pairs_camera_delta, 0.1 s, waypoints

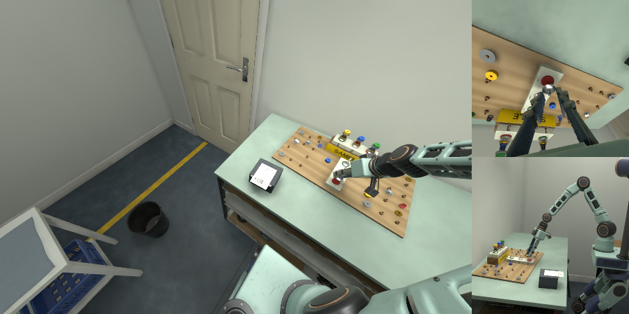R 459 76 679, 2 23 97, -100 -4 3, 30. Base. Camera 672, 0 -62 -78

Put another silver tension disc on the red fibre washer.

position x=+0 y=+6 z=+8 rotation rx=+0.1 ry=+0.6 rz=+0.7 grip=-3
